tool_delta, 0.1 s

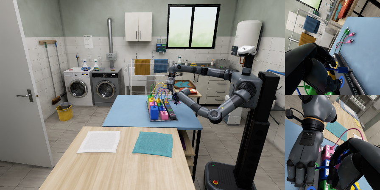R 285 521 1551, 0 100 -1, -33 -1 -95, 0, tips 18 36 108, 24 51 110, 6 45 63, -14 43 56. L 328 624 1542, -42 86 29, -15 25 -96, 32, tips 17 -23 123, 26 -72 124, 6 -72 125, -15 -71 121. Base. Camera 736, 0 34 94, 100 0 0

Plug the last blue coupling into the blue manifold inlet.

R500500500t501512494i499488492m500500500r500500500 L499500499500500500492t501491499i500506500m500502499r500501500 B500500500
